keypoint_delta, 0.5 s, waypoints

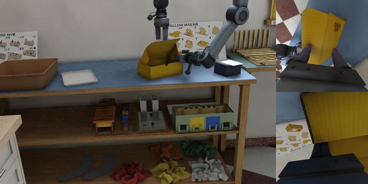R 227 426 1785, -45 12 89, -89 -1 -45, 6. L 130 299 1741, 0 100 0, -46 0 89, 69. Base. Camera 1392, -2 34 94, 100 5 0

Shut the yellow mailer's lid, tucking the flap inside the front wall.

R499499500496501498506501503 L504555491499500503501500494 B500500500
